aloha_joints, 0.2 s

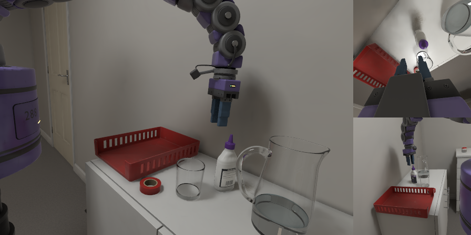R joints -6 24 11 9 -8 23 -13, 690 -113 1006, 0 -1 -100, 0 -100 1, 33. Torso joints 213. Camera 400 -610 1134, 29 93 -23, 96 -28 8
[-0.104, 0.411, 0.199, 0.163, -0.141, 0.410, -0.229, 0.35, 0.213]

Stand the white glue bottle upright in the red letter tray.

[-0.081, 0.435, 0.196, 0.110, -0.109, 0.459, -0.281, 0.62, 0.213]
